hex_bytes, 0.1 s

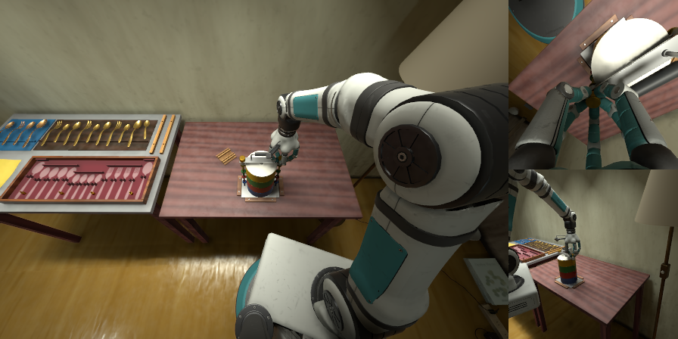R 109 608 446, 0 100 0, 2 0 100, 18, tips 0 -18 147, 16 -7 146, 10 13 146, -8 14 146, -16 -4 147. Base. Camera 847, 0 84 54, 100 0 0

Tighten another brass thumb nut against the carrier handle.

80A7FF7FD8068017C0E28800800800800800800800800800800800800800800800800800800
